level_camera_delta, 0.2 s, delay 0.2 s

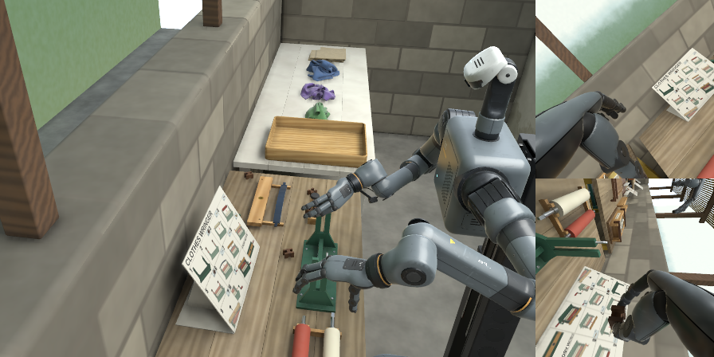R 176 935 1299, -77 60 22, -38 -16 -91, 48, tips 16 26 124, 25 64 126, 6 117 123, -18 107 121. L 144 752 746, -26 96 11, 88 29 -38, 96, tips 17 13 122, 29 -106 123, 6 -107 125, -18 -107 121. Base. Camera 1225, 1 53 85, 100 -2 0

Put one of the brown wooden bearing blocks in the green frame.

R510510397500486500485t502509498i499490497r500500500 L500500500t500500500i500500500m500500500
